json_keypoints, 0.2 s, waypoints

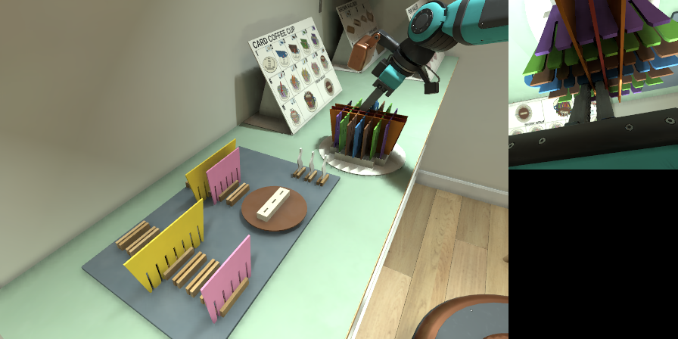R 497 -371 130, 49 -12 -86, 22 97 0, 9. Camera 502 420 462, 31 -76 -57, -94 -34 -5
{"arm": {"points": [438.2, -357.6, 233.4, 493.6, -385.8, 129.8, 500.2, -357.2, 129.7]}}

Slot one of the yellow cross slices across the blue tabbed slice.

{"arm": {"points": [443.7, -348.2, 260.2, 498.5, -377.5, 156.4, 505.6, -348.7, 156.3]}}
